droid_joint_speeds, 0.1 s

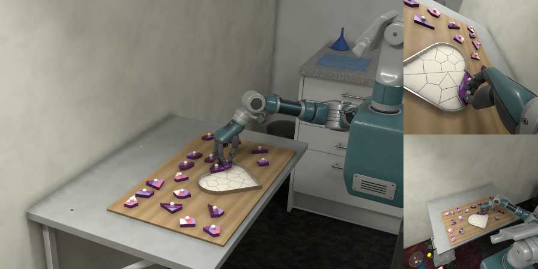R joints 47 52 -45 100 76 -68 -13, 533 -172 43, -3 0 -100, 67 75 -1, 5, tips 15 36 124, 24 57 125, 6 56 125, -10 42 56, -22 41 51. Torso joints 631. Base. Camera -103 1299 849, 41 -82 -41, -89 -45 2

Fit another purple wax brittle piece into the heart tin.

[-0.03, 0.00, 0.00, -0.01, -0.01, 0.03, -0.02, 1.00, 0.000, 0.000, 0.000, 0.000, 0.000, 0.000, 0.000, 0.000, 0.000, 0.000, 0.000, 0.000, 0.000, 0.000, 0.000, 0.000, 0.000, 0.000, 0.00]
